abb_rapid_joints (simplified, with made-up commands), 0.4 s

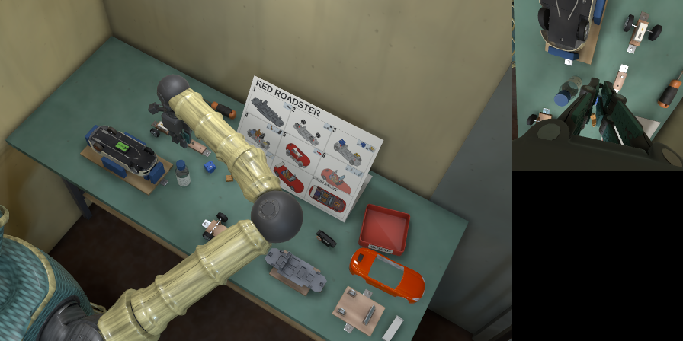R joints 118 34 70 105 112 81 -20, 702 -64 911, 0 1 -100, 100 -8 0, 8. Torso joints 459. Camera -39 -687 2355, 45 22 -87, 47 -88 1
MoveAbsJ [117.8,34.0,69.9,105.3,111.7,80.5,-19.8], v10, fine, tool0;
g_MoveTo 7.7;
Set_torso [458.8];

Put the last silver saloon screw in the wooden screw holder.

MoveAbsJ [113.2,34.7,68.0,98.8,107.8,79.2,-26.4], v300, fine, tool0;
g_MoveTo 8.3;
